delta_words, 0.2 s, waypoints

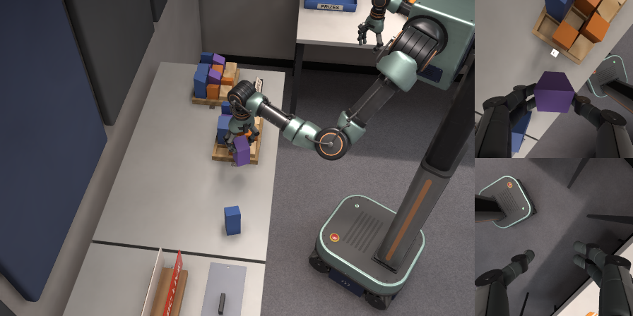R 572 1199 1637, 0 100 0, -49 0 87, 59, tips 0 -39 145, 12 37 147, -12 38 147. L 12 1178 1042, 0 100 0, 93 0 38, 42, tips 0 29 145, 12 -30 146, -12 -30 146. Base. Camera 1365, 0 77 64, 100 0 0

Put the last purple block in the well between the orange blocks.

R right 0 tipaway 0 open 1t500500500i500500500m500500500 L left 4 up 20 away 49 ccw 19 close 15t500475490i500522494m500522494 B500500500
